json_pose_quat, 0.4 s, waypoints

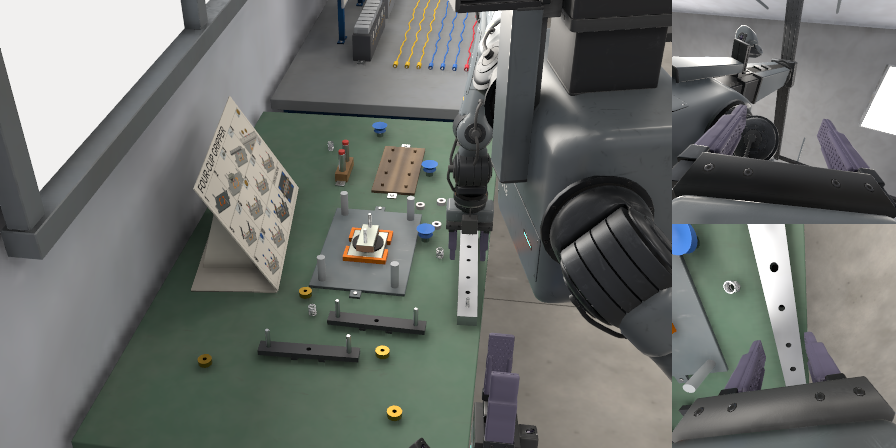R 41 -506 74, 0 0 -100, -98 19 0, 52. L 175 293 515, -10 -30 95, 20 93 32, 94. Base. Camera 378 992 1191, -3 -83 -56, -100 7 -4
{"right": {"position": [0.041, -0.506, 0.074], "rotation": [0.000, -0.635, 0.773, 0.001], "gripper": 0.052}, "left": {"position": [0.175, 0.293, 0.515], "rotation": [0.981, 0.159, -0.033, -0.105], "gripper": 0.094}, "base": [0.000, 0.000, 0.000]}

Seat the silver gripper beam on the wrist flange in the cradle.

{"right": {"position": [0.037, -0.512, 0.070], "rotation": [-0.001, -0.631, 0.776, 0.000]}}
